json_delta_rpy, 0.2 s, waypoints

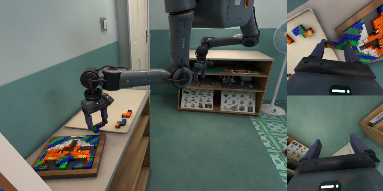R 267 -380 29, 0 0 -100, 0 100 0, 94. L 214 536 62, 0 0 -100, -4 100 0, 61. Base. Camera -403 839 481, 67 -62 -40, -69 -72 -2

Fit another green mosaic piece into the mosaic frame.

{"right": {"position": {"x": -0.2, "y": 0.6, "z": -0.2}}, "left": {"position": {"x": -35.9, "y": 47.4, "z": 1.0}, "rotation": {"roll": 0.0, "pitch": 0.5, "yaw": -13.5}, "grip": 0.54}}
